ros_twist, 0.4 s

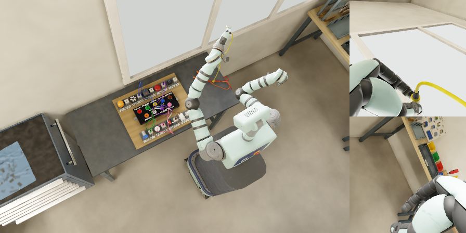R 270 -521 1058, -25 -4 -97, 17 -99 0, 11, tips 13 23 104, 13 55 105, 5 37 62. L 601 -138 1484, 64 -71 -29, -10 29 -95, 2, tips 11 -29 104, 13 -48 106, 5 -38 53. Base. Camera -61 668 2694, 26 -22 -94, -47 -88 7

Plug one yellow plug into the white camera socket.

right_twist: {linear: {x: 0.000, y: 0.000, z: 0.000}, angular: {x: 0.00, y: 0.00, z: 0.00}}
right_gripper: {position: 0.011}
right_thumb: {thumb_x: 0.000, thumb_y: 0.000, thumb_z: 0.000}
right_index: {index_x: 0.000, index_y: 0.000, index_z: 0.000}
right_middle: {middle_x: 0.000, middle_y: 0.000, middle_z: 0.000}
left_twist: {linear: {x: -0.101, y: 0.048, z: 0.001}, angular: {x: 0.00, y: 0.00, z: 0.00}}
left_gripper: {position: 0.000}
left_thumb: {thumb_x: -0.001, thumb_y: 0.018, thumb_z: 0.010}
left_index: {index_x: -0.006, index_y: -0.020, index_z: 0.012}
left_middle: {middle_x: 0.000, middle_y: 0.000, middle_z: 0.000}
cmd_vel: {linear: {x: 0.000, y: 0.000}, angular: {z: 0.000}}
